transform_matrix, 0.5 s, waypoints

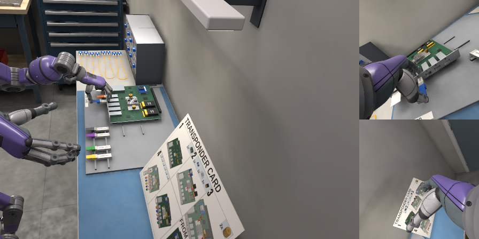R 420 -356 414, 86 43 -26, 35 -89 -30, 96, tips 15 -12 123, 21 106 124, 4 106 125, -13 107 122. L 514 267 51, 14 1 -99, -99 -1 -14, 57, tips 14 -6 124, 25 -78 125, 6 -78 125, -11 -43 56. Base. Camera 487 -845 815, 28 74 -61, 96 -27 11
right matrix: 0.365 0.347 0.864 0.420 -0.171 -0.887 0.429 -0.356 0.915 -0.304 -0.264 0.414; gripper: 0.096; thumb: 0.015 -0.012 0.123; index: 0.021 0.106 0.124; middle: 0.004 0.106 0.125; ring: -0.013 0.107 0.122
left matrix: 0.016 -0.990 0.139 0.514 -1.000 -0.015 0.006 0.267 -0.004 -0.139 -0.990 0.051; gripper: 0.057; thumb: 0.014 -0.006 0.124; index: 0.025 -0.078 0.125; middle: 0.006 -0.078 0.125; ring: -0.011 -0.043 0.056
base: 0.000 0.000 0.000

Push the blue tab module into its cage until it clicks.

right matrix: 0.367 0.347 0.863 0.421 -0.171 -0.887 0.429 -0.356 0.914 -0.305 -0.266 0.414
left matrix: 0.017 -0.994 0.107 0.508 -1.000 -0.016 0.003 0.268 -0.002 -0.107 -0.994 0.050; gripper: 0.063; thumb: 0.015 -0.003 0.124; index: 0.025 -0.081 0.125; middle: 0.005 -0.081 0.125
